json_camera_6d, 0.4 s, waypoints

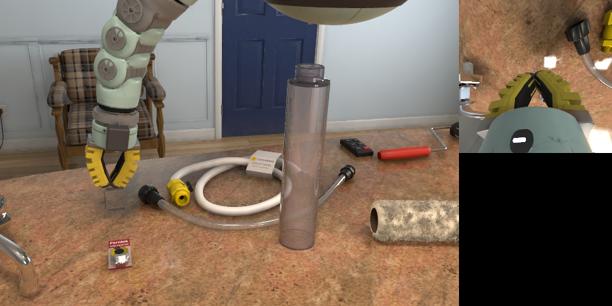R -197 42 735, -18 93 33, 94 5 35, 0. Camera 403, 1 -93 -38
{"arm": {"position": [-0.197, 0.042, 0.735], "rotation": [-0.308, -0.366, 0.878, 0.935, 0.054, 0.350], "gripper": 0.000}}

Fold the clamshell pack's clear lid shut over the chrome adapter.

{"arm": {"position": [-0.188, 0.070, 0.710], "rotation": [-0.307, -0.367, 0.878, 0.935, 0.055, 0.350], "gripper": 0.000}}
